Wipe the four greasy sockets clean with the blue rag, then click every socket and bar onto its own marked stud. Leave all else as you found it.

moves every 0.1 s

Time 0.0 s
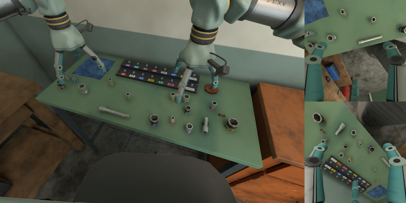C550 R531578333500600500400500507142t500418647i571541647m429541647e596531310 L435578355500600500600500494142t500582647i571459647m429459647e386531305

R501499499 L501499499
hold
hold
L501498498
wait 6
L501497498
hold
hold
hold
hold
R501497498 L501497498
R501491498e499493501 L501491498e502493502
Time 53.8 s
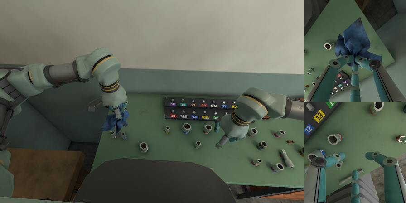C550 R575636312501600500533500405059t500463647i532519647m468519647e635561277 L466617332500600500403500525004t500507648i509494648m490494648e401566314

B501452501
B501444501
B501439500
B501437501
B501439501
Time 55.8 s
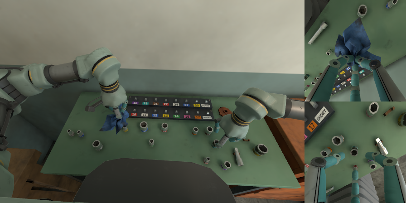C550 R574637312500600500533500405059t500462647i532519647m468519647e632561277 L465617332500600500403500525004t500507648i509494648m490494648e398566315

hold
hold
R500500499500498500500
R500501499500495500500
R499504499500489500500
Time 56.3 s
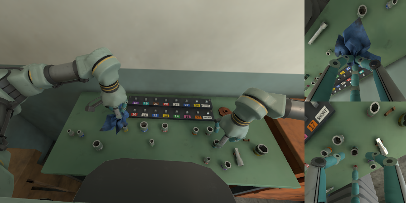C550 R574637312500600500535500406059t500462647i532519647m468519647e632561277 L465617332500600500403500525004t500507648i509494648m490494648e398566315

R499506500500484500500
R499507500500480500500
R499508500500478500500
R499508500500478500500
R499509500500479500500
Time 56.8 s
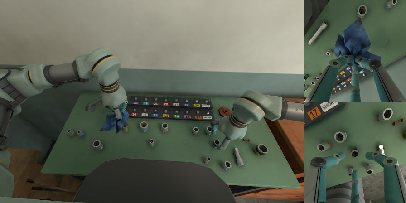C550 R574640313500600500557500418059t500462647i532519647m468519647e632562278 L465617332500600500403500525004t500507648i509494648m490494648e398566315

R499509499500484500500
R499510499500489500500
hold
R500504499
R500500499
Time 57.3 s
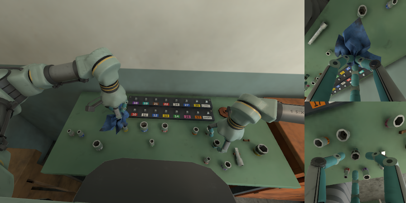C550 R574644313500600500569500428059t500462647i532519647m468519647e631563278 L465617332500600500403500525004t500507648i509494648m490494648e398566315

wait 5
R499498499
hold
hold
R500507501t500509500i493496500m507496500
R500514502t500512500i490494500m510494500
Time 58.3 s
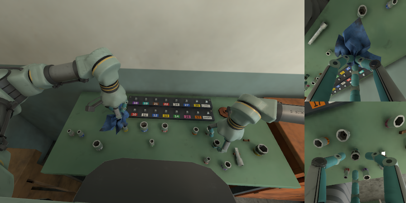C550 R574645313500600500569500428052t500466647i530517647m470517647e631563278 L465617332500600500403500525004t500507648i509494648m490494648e398566315

R501520502t500513500i490494500m510494500
R500519501500499500500t500513500i489494500m510494500
R500513500t500502500i497498500m503498500
R499507499t500512495i485492493m515492493
Rt500504500i497498500m503498500
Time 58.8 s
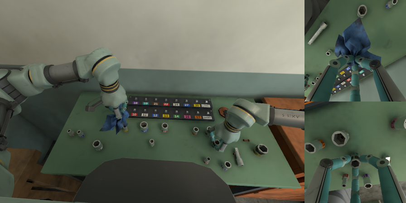C550 R574651314500600500570500428023t500481645i517510645m483510645e630566279 L465617332500600500403500525004t500507648i509494648m490494648e398566314

Ri497498501m500500501
Rt500512495i485491492m515491492
Rt500526483i467481474m533480474
Rt500529479i463479467m538478467
Rt500523485i470483477m531482477
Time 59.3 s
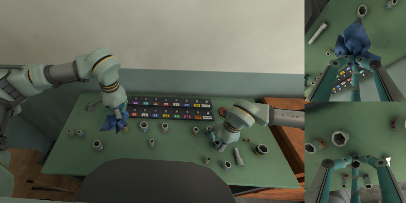C550 R574651314500600500570500428020t500484645i516509645m483510645e630567279 L465617332500600500403500525004t500507648i509494648m490494648e398566314

Rt500520488i473485480m529484480
Rt500521487i470483477m531483477
Rt500524485i468482474m533481474
Rt500525484i466481472m535481472
Rt500526483i465481471m536480471
Rt500527483i465481470m536480470
R500494499t500527482i464480469m537480469
R499487499
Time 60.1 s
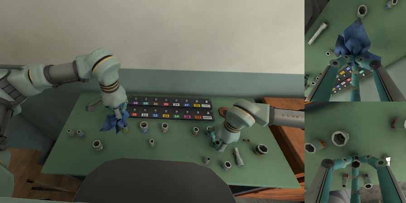C550 R574651314500600500570500428020t500484644i516509645m483510645e630567279 L465617332500600500403500525004t500507648i509494648m490494648e398566314

R492476501500500503500 L502498499500500498500
R478466505501500507500i464480468 L506498498500500494500
R463461509501500513500 L515497498499500487500
R449462513501500517500t500527482i463480467m537479468 L525496497499500478500
R442465515501500520500 L534495497498500470500
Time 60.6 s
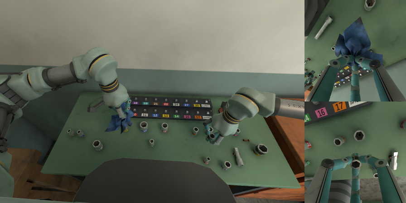C550 R562638317486599501569510428020t500484644i516509645m483510645e630563281 L471616331515599499404515525004t500507648i509494648m490494648e397570313

R438468516501500522500e486502519 L540495496498500464500
R438469516501501522500e485505519 L543494496498500462500t500485492i481512488m519511488
R438469517501501522500 L544494496498500461500t500483490i478513485m521513485
R439469517501500522500m538480467 L544494496498500462500t500481489i476515483m524514483
R440470516501500522500 L544495496498500463500t500479487i473516480m526516480
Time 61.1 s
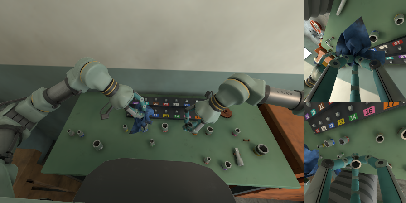C550 R537626324458591502562531428020t500484644i516509645m483510645e624565288 L490614330562579496424561524004t500507647i509494648m491494648e395589303

R447473514501500519500 L538496497499499468500t500478486i471518477m528517478
R459479510501500515500 L530497497499499474500t500477485i470518476m529517476
R473486506501500510500 L519497498500499483500
R486492502i462481466 Lt500482489i476515483m523514483
Lt500488494i484511490m516510490
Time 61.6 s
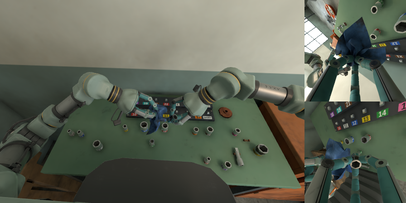C550 R523619328443582503556542429020t500484644i516509645m483510645e619570293 L501612329582558496445580522003t500507647i509494648m491494648e399604295

L501499499500500499500
hold
hold
Rm539479466
hold
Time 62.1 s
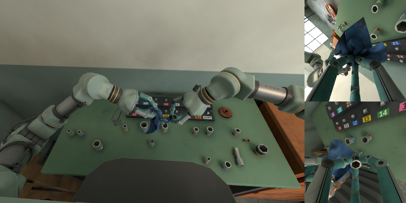C550 R523619328443582503556542429020t500484644i515510645m483510645e619570293 L501612330582557495445581522004t500507648i509494648m490494648e399605295

hold
R501499498
hold
hold
R500499499
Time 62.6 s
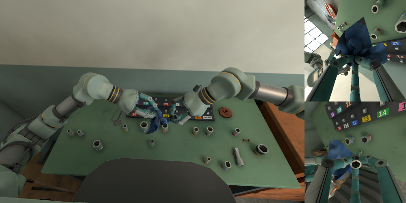C550 R523619328443582503556542429020t500484644i515510645m483510645e619570293 L501612330582557495445580522004t500507648i509494648m490494648e399605295

hold
hold
hold
hold
hold
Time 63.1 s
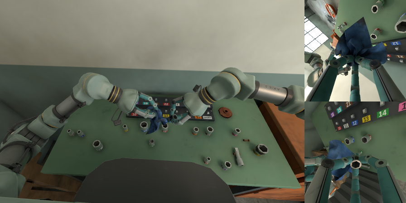C550 R523619328443582503556542429020t500484644i515510645m483510645e619570293 L501612330582557495445580522004t500507648i509494648m490494648e399605295

hold
L504502498
Rt500526483i461481465m539480465 L510506497
L520513496
L528517496
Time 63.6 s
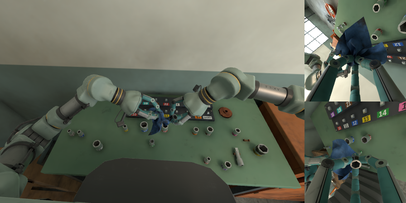C550 R523619328443582503556542429020t500484644i515510645m483510645e619570293 L505615329582557495445581522004t500507648i509494648m490494648e401606295

L529518496
L526516497
Rt500530480i463478466m538477467 L519512498
R499498498498503500500 L513508498
R499498498488518501500 L507504498
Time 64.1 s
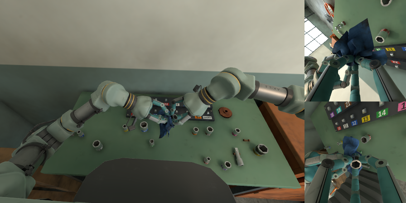C550 R523619328443582503555541427020t500484644i516509645m483510645e619570293 L513621328582557495445580522004t500507647i509494648m490494648e408611296

R499498499476536502500
R498498499466550503500 Lt500486492i481512487m519511488
R498498499461557503500t500529481i463479468m537478468 Lt500483491i478514485m521513486
R497497499459559503500 L501499498t500481489i476515482m524514483
R497497500459559503500 Lt500480487i473516480m526516480
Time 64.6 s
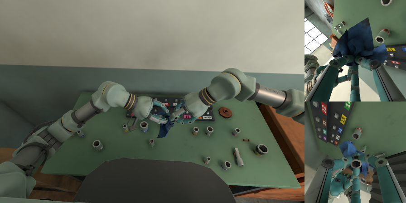C550 R523620328443582503484493401020t500484644i519506645m487512644e618575292 L513621329582557496445580522004t500507647i509494648m491494648e409611296

R497497500459559503500e496511500 Lt500478486i471518477m528517478
R498497500459559503500 L500499498t500477485i470518476m529518477
R498498500459560503500t500529481m532476470
R498498500459560503500
R498498500459560503500t500528482i459485469m529476472 L500498499
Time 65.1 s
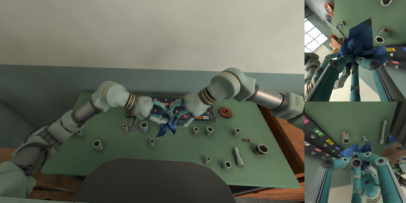C550 R523619328443582503427452452020t500484644i521503645m490513644e617579291 L513621328582557496445580522003t500507647i509494648m491494648e409611296

R498497499459559503500
R498498499459559503500
R498498499463553503500
R498498499485523502500 L501499498
R497498499509488500500
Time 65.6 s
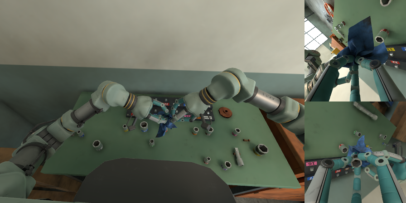C550 R524619328443582503421444527020t500483644i521503645m490513644e616584290 L513621329582557495445580522003t500507647i509494648m491494648e409611296

R497497499529459499500
R497498499538446498500 L502499498500500500500
R497498499541441498500
R498498499542440498500
R498497498542440498500e504483504
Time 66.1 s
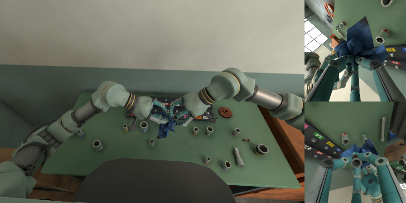C550 R523619328443582504431455442020t500483644i521503645m490513644e617580291 L513621328582558495445580522003t500507647i509494648m491494648e409611296

R498497498542440498500 L501499499
R498498498542440498500
R498498498541440498500
R498498499541440498500i459485470m528477473 L501500499
R499498499541440498500
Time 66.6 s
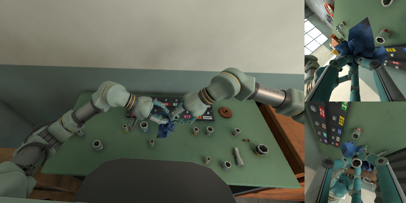C550 R523619328443582503501505400020t500484644i521503645m490513644e618574292 L514621328582558495445580522003t500507647i509494648m491494648e409611296

R499498499542440498500
R499498498542440498500
R498498498542440498500
R498498498542440498500
R498498499542440498500t500527483i459486471m528476474
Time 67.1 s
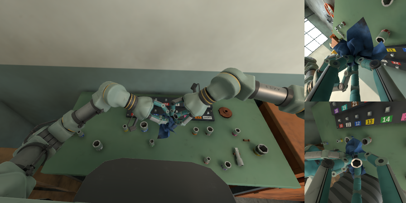C550 R523620328443582504570550449020t500484644i522503645m490514644e619569293 L514621328582558495445580522003t500507647i509494648m491494648e409611296

R498497499542440498500
R498497498542440498500e499487504 L500499500
R498497498541440498500
R498497497541440498500t500526484i460485471m527476475 L500499500
R498498497541440498500 L500499500
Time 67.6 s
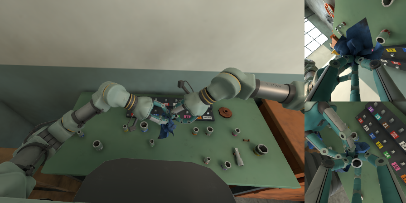C550 R524620328443582504575549544020t500485644i521504646m490514644e619565294 L514621328582557495445580522003t500507647i509494648m491494648e409611296

R497498497542439498500i461485472m526476476
R497498498542439498500t500525484 L500499500
R497497497542439498500t500525485i461486473m526477477
R497497497541439498500t500524485 L500498501
R497497497541439498500
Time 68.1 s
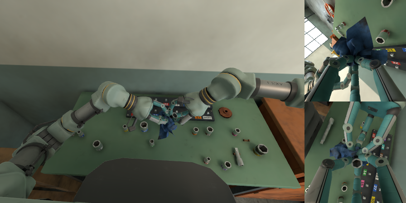C550 R524620328443582504512503599020t500485644i521506646m489514644e619561294 L513621328582557495445580522003t500507647i509494648m491494648e409611296

R496497497537445498500t500524486i463485474m526477478
R496498497516476500500
R496498497492511502500e498500502 L501499500
R497498497472540503500e498504501
R497497497463553503500
